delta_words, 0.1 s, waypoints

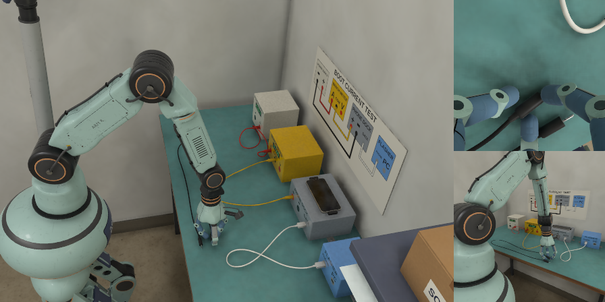R -22 1103 873, 3 99 -12, -75 -6 -65, 25, tips 0 -20 147, 19 11 146, -18 10 146. Base. Camera 1119, 1 65 76, 100 -2 0

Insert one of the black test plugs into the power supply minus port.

R down 4 away 1 tipaway 0 close 9t500508500i500500500m507496500 B500500500
